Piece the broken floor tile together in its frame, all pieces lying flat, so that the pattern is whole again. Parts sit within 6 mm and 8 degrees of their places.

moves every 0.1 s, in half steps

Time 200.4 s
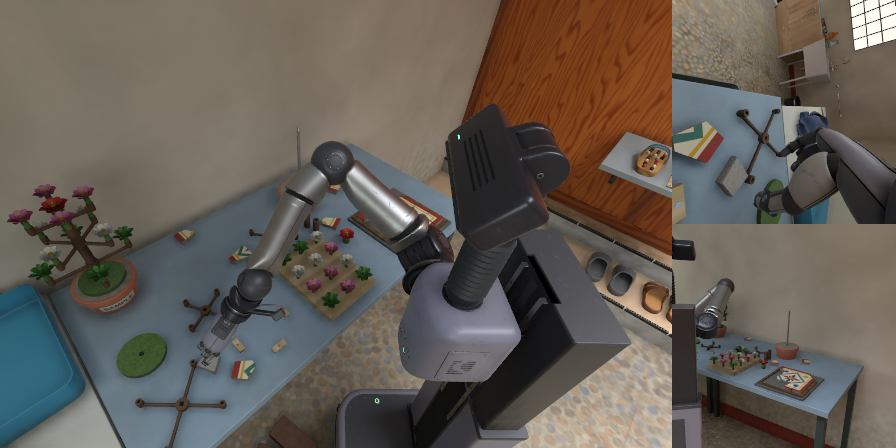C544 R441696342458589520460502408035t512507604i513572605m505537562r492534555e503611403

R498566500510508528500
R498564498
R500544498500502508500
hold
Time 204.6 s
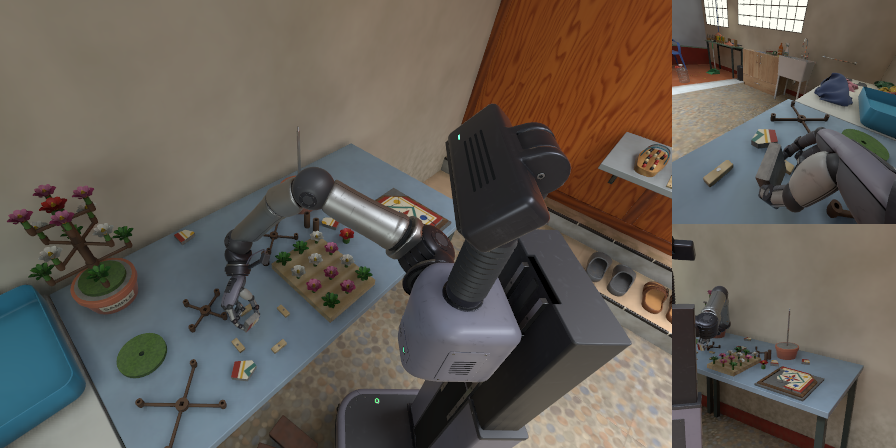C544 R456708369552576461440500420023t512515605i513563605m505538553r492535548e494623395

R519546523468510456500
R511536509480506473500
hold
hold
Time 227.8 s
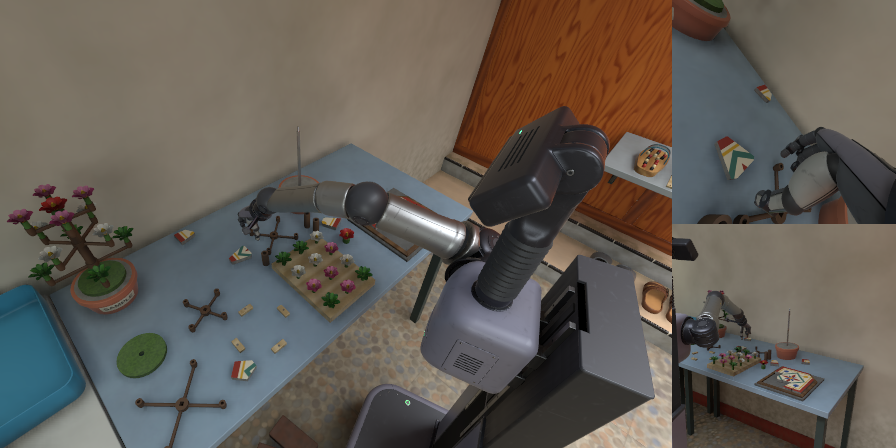C544 R444698436500600500426500568033t512508604i512570605m505537562r492534556e523623387

B522550474
B519542479
B515533484
B510523489
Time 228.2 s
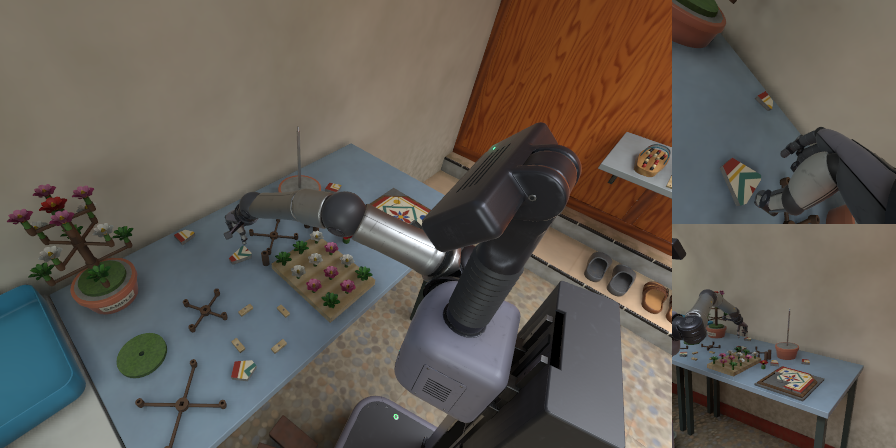C544 R436698432500600501430500572033t512508604i512570605m505537562r492534556e511623379

B505512493
hold
hold
hold
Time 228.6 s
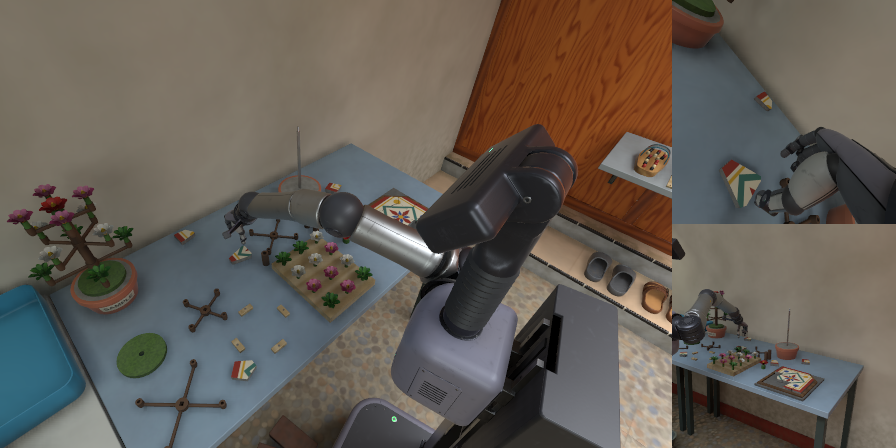C544 R436697432500600500431500572033t512508604i512570605m505537562r492534556e509623377

hold
hold
hold
hold
R500516498
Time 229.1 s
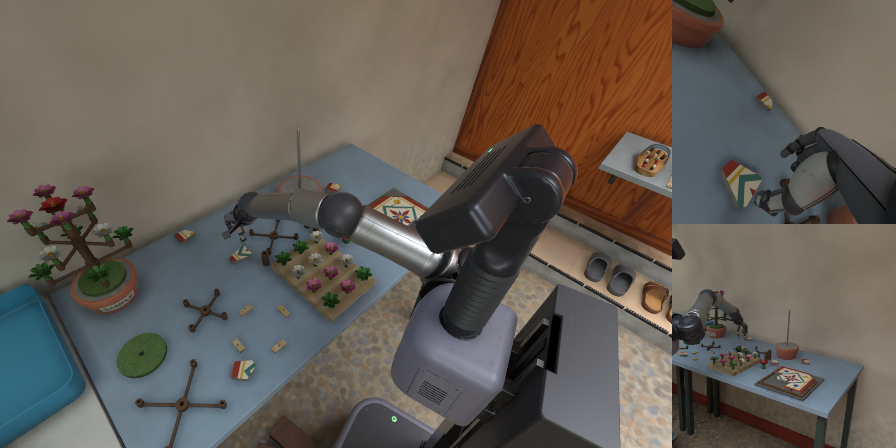C544 R436698432500600500431500572033t512508604i512570605m505537562r492534556e509624377

R500534496
R498552496
R498560496
R498562496
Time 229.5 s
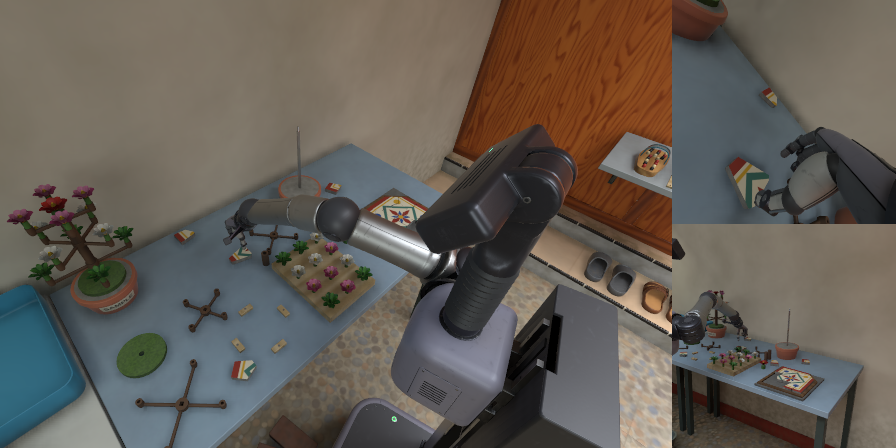C544 R435704432500600500431500572033t512508604i512570605m505537562r492534556e508628378

R498564496
R500560496
R500554498
R502542498
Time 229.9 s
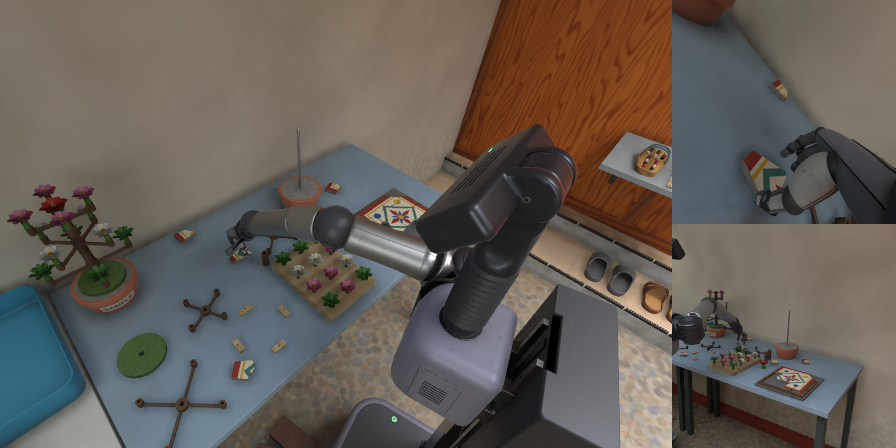C544 R435714432500600500431500572033t512508604i512570605m505537562r492534556e507634379

R500528498
R502516498
hold
R502502498
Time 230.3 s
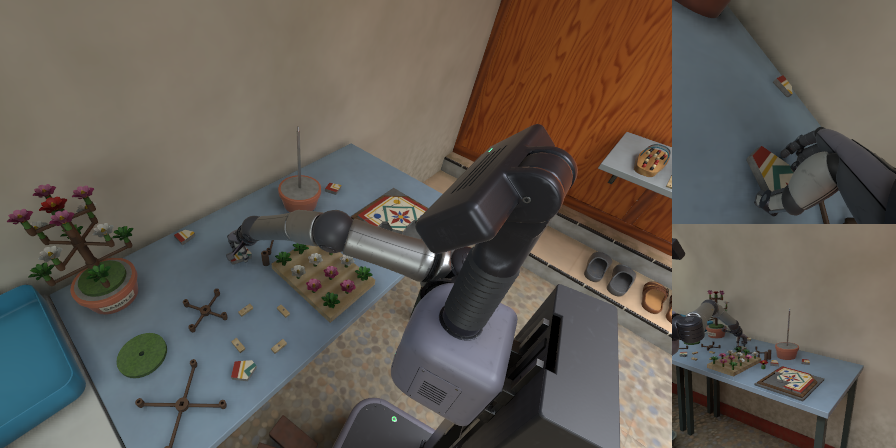C544 R435718432500600500431500572033t512508604i512570605m505537562r492534556e506637379

hold
hold
hold
Rt500509500i500492500
R504498500t500512500i500488500
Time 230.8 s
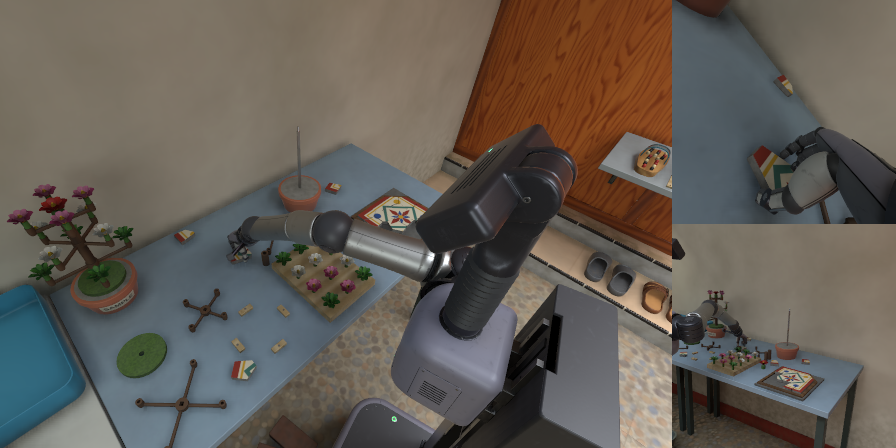C544 R435718432500600500431500572027t512512605i512566606m505537562r492534556e506637379

Rt500512500i500488500
Rt500499500i500496500
Rt500504499i501494499m500500499r500500499
R502494498t501510498i502489497m500500497r500500497
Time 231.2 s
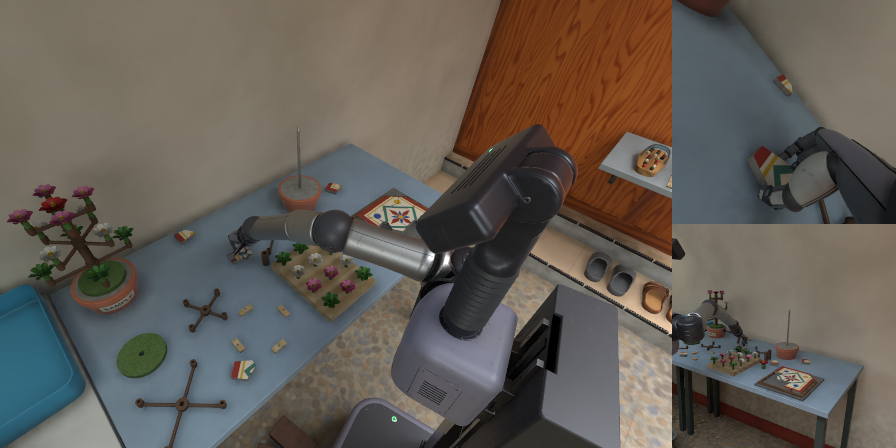C544 R435718432500600500431500572023t512514605i512562606m505537562r492534555e506637380

R502474498t501515497i502487497
R502446500500498500500m500500497
R512410507500492500500t501516497i501486497m500500497r500500498
R529386520500484500500r500500498
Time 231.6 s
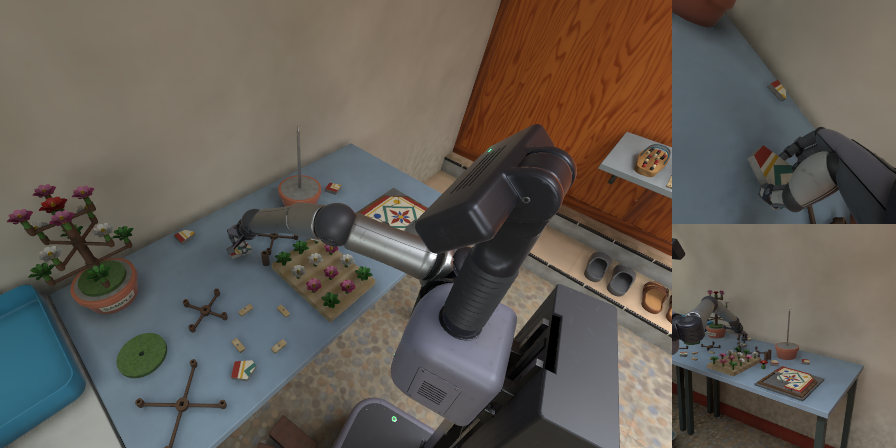C544 R436710433500600500429500571021t513515604i513561605m505537557r492534552e507632379

R562396543500474500500m500500497r500500498
R594420561498464500500
R620454571498456500500m500500498r500500498
R632476575498452500500m500500498
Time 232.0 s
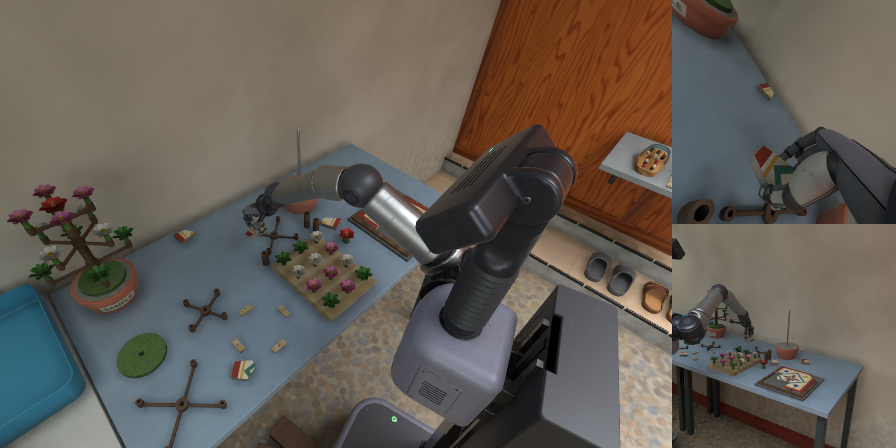C544 R450698442500600500418500557021t513515604i512561605m505537555r492534550e519616392

R640488570500450500500
R644492566500450500500m500501498r500501498
R648496562500452500500
R651498558500452500500
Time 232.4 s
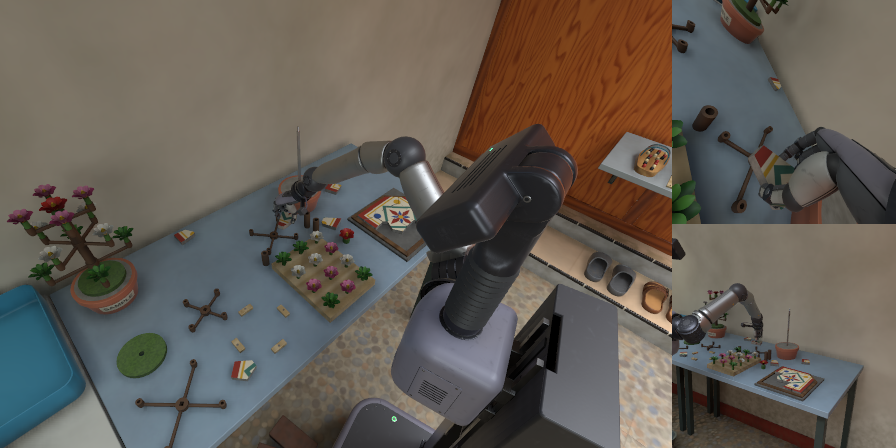C544 R473697453500600500406500533022t513515604i512561605m505538553r492535548e544611412

R653498554500452500500
R655498548500452500500r500501499
R657500541500452500500
R658500537500452500500
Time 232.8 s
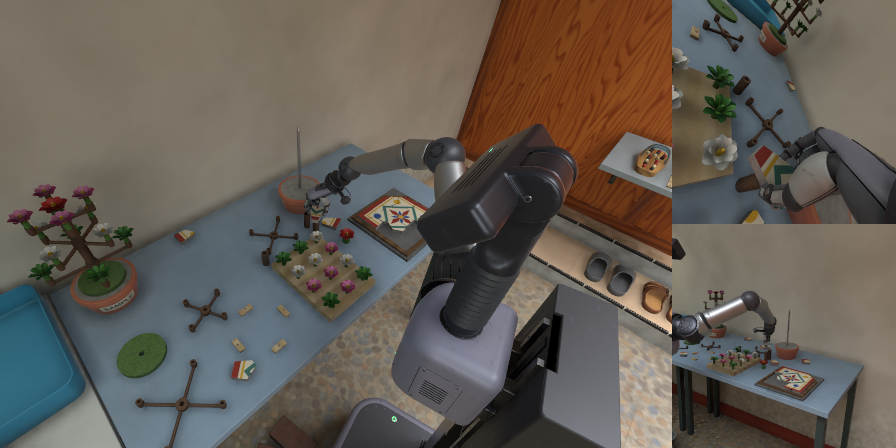C544 R497697461500600500400500508022t513515604i512561605m505538553r492536547e570616423

R660500533500452500500
R662500529500452500500
R664500523500452498500e606542492
R663502519498452498500e575518486
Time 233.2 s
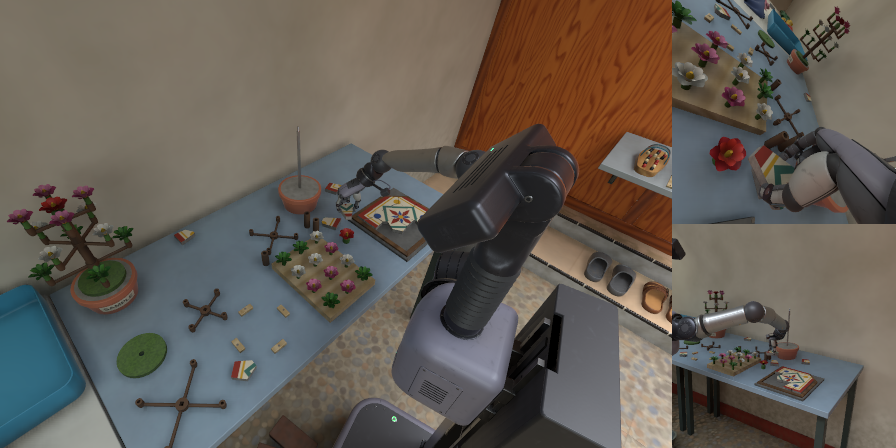C544 R522697466499600501402499482022t513515604i512561605m505538553r492536547e591625424

R663502513498452498500e539486482
R663498511498452498500e513466481
R665496509500452498500e497460484
R667494507500454500500e487464489
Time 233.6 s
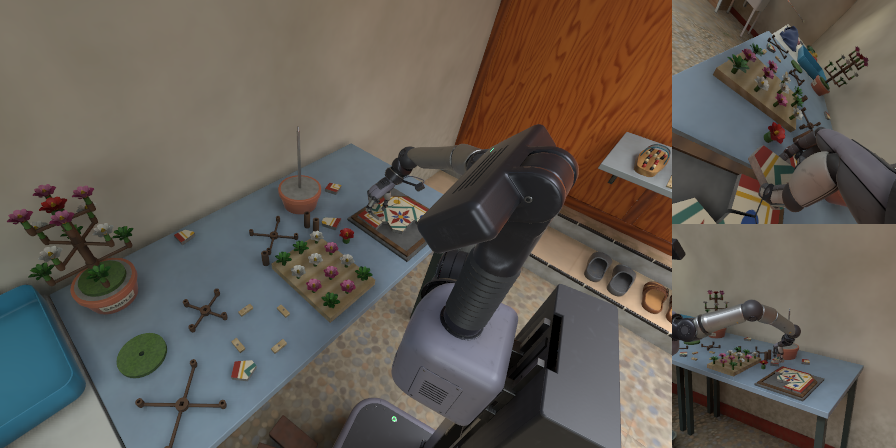C544 R547698467500600499410499457022t513515604i512561605m505538553r492536547e596622421

R669494505502454500500e480472497
R664498503502454500500e474484501
R654514499502454498500e471504512
R636534496502456498500e473526522
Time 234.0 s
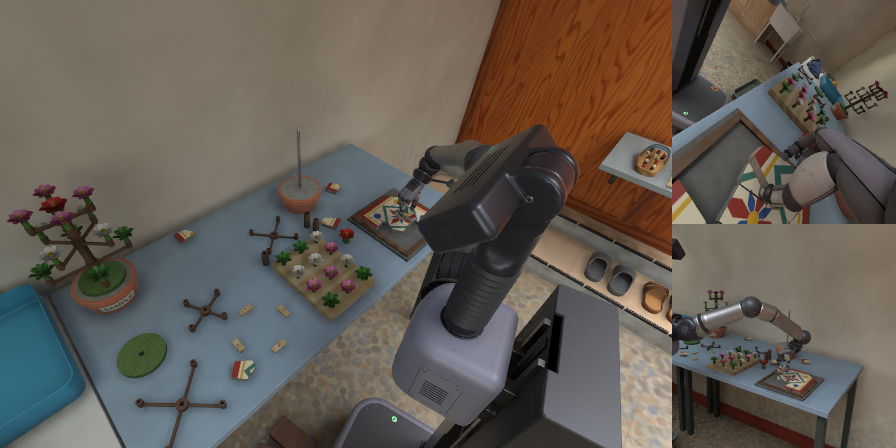C544 R573700467499600500423499436022t513515604i512561605m505538553r492536547e593619421

R596550497502466498500e473536524
R556558497500476498500e481544523
R524544499
R508526498
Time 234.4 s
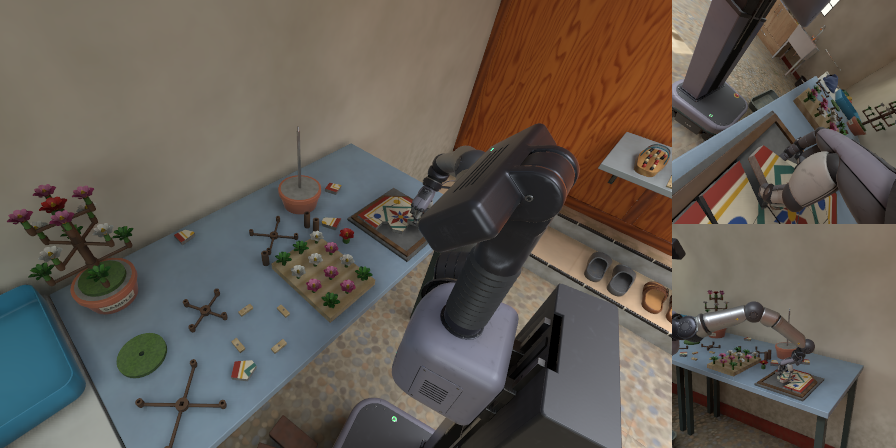C544 R582708467500600499433499426022t513515604i512561605m505538553r492536547e590625424

R502510498
hold
hold
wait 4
R498496500
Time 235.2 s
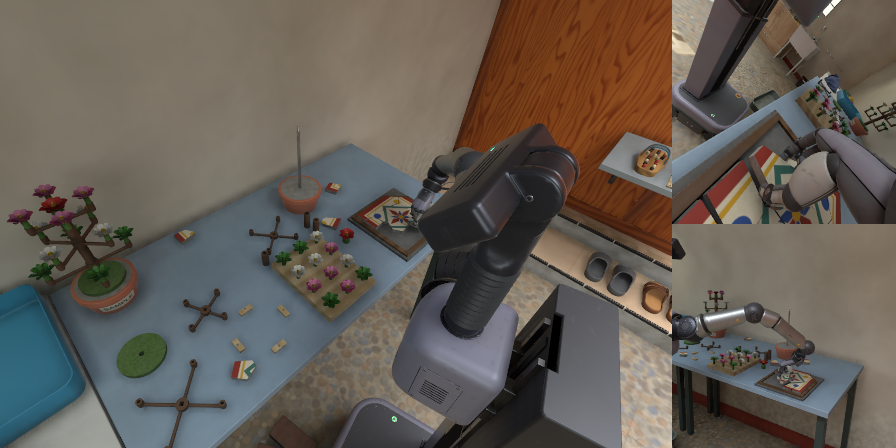C544 R582709467500600499433500426022t513515604i512561605m505538553r492536547e590626425

hold
hold
R498498498
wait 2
R499502490502500500500
R499506484
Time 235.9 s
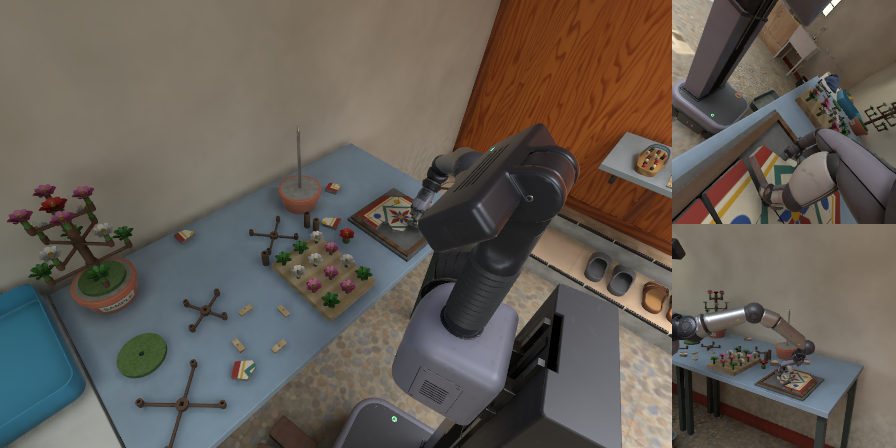C544 R582709467500600499433500426022t513515604i512561605m505538553r492536547e590626425

R501508482502500502500
R501510482
R499512490
R498514496
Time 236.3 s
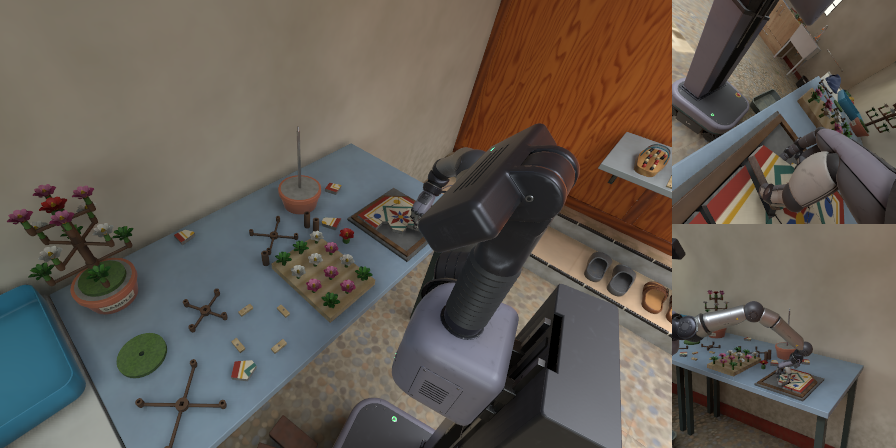C544 R582711464499600500433500426022t513515604i512561605m505538553r492536547e591624424

R498510504
R498506508
R498502508
hold
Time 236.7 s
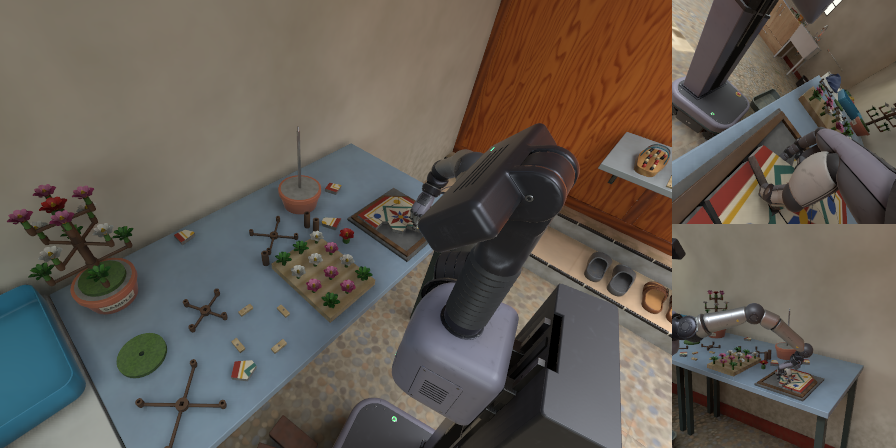C544 R582713465499600500433500426022t513515604i512561605m505538553r492536547e591627425

R498498502502500500500
hold
hold
hold
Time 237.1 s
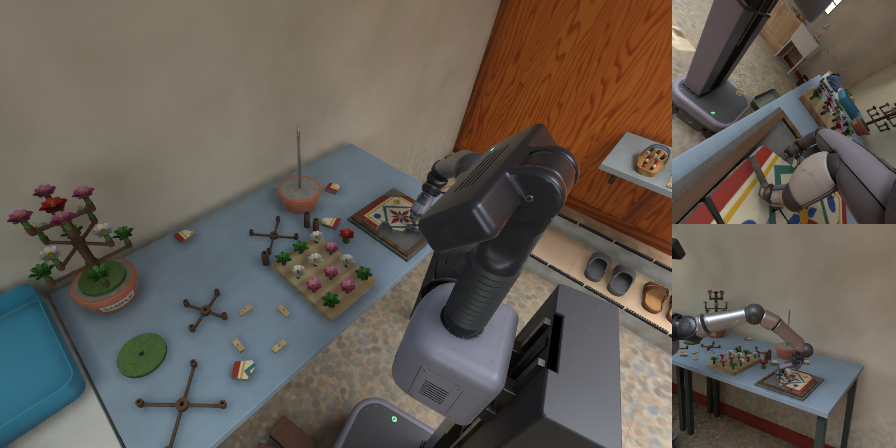C544 R582713466499600501433500426022t513515604i512561605m505538553r492536547e591627425

hold
R500500498t500511498i502489498
Rt500504500i501496500
Rt500499500i500501500
R498494498t500498500i499502500
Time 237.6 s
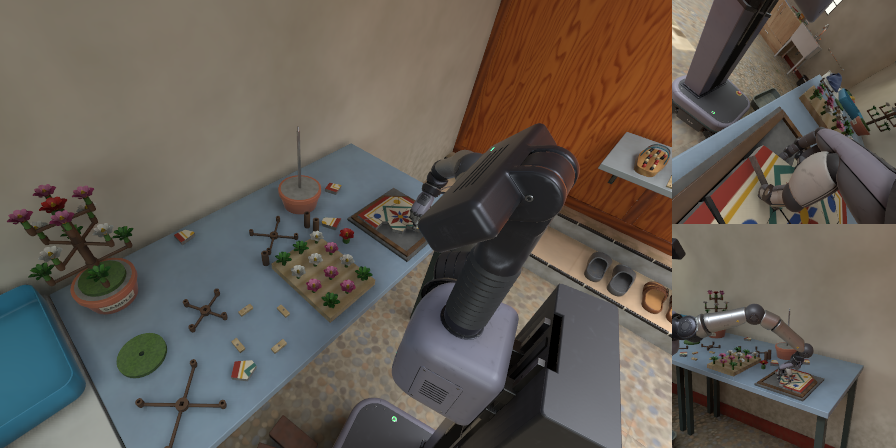C544 R582713466499600501433500426024t512514605i512563606m505538553r492536547e591627425

R498472496t500497500i499503500
R492448496500502500500t500496500i500504500
R472426500500516500500t500489500i500512500m500499504r500499504
R444416501500530500500t500486500i500515500m500498506
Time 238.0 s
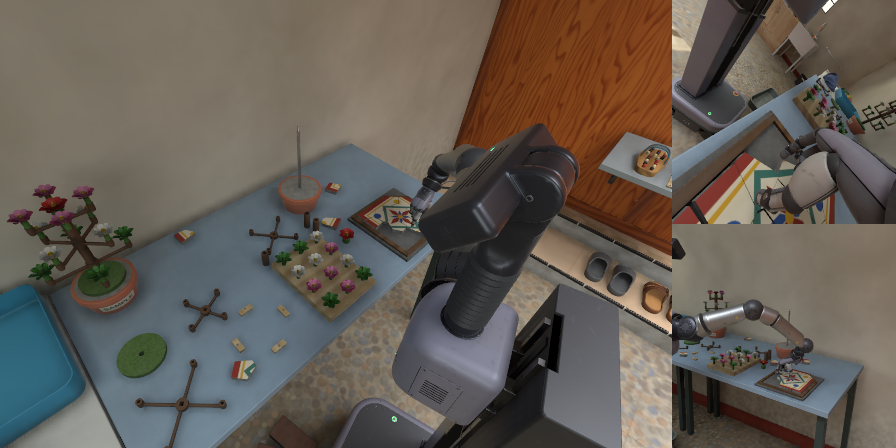C544 R580705466499600501430500429035t512506605i512572606m505537555r492535549e590623423

R408428505500544500500m500499507r500499504
R380450507500552500500m500500505r500499505
R360472510498558500500i501502500m500500504
R352488510498560500500m500500502r500499503e449472491
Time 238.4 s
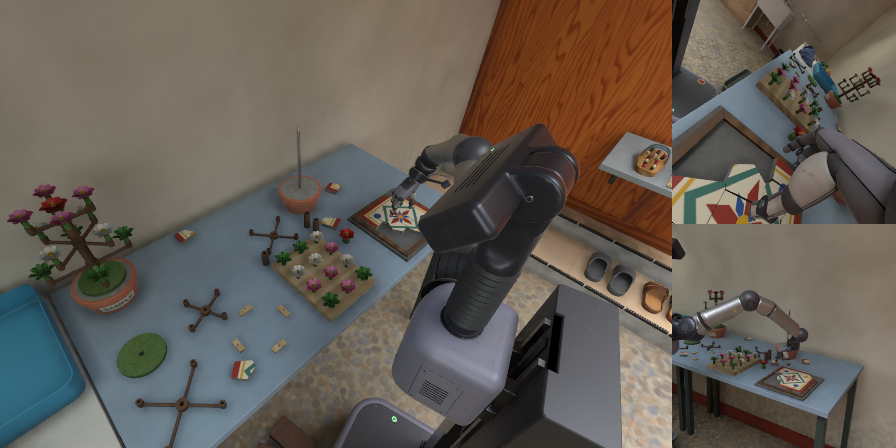C544 R562698468500600501413500450048t512498605i512581606m505536561r492534554e585614420

R348494510498560500500r500500502e444476493
R348496508500560500500e438480493
R348498508500560502500e436482494
R348500510500560502500m500500501
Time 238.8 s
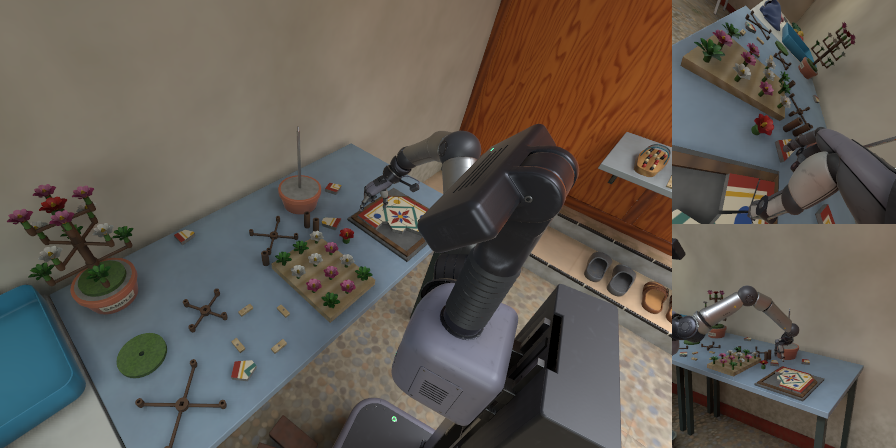C544 R539697470500600500402500481048t512498605i513581606m505536562r492534555e576610419

R348500510500560502500
R350504510500558500500
R356516510500558500500
R372530507500554500500
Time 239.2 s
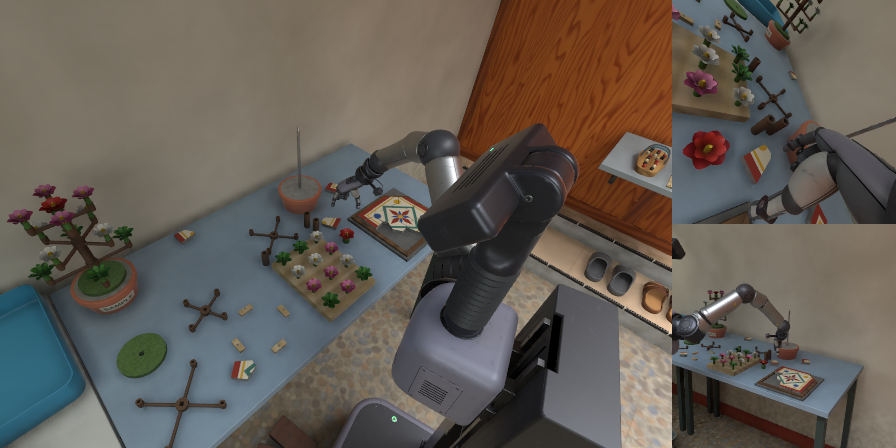C544 R516699472501600500401501512048t512498605i513581606m505536563r492534556e563609418

R408546505502544502500
R448552503502534502500
R478542501
hold
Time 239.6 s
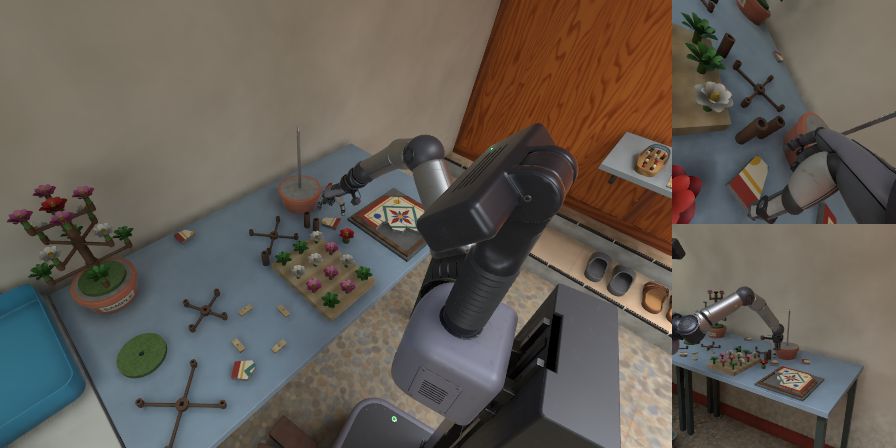C544 R507706473500600500404500530048t512498605i513581606m505536563r492534556e556613419

hold
hold
hold
hold
R500514498500502500500
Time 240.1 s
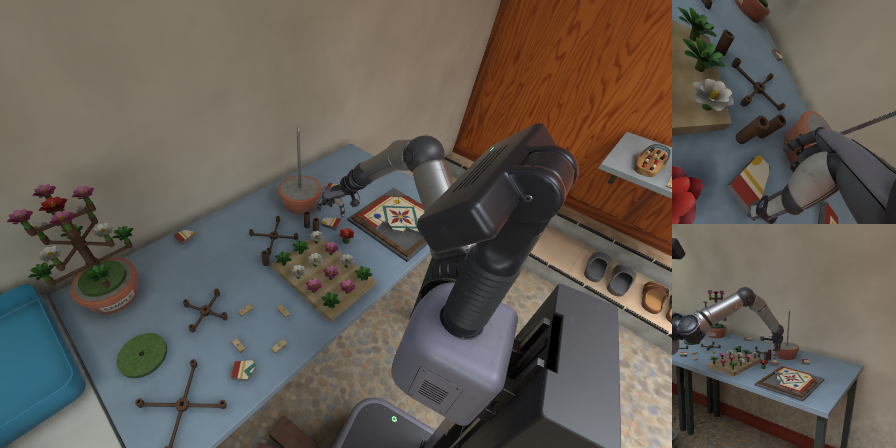C544 R506707473500600500405500530048t512498605i513581606m505536563r492534556e556614419

R500532498
R502548498e497534516
R502554500
R502548500
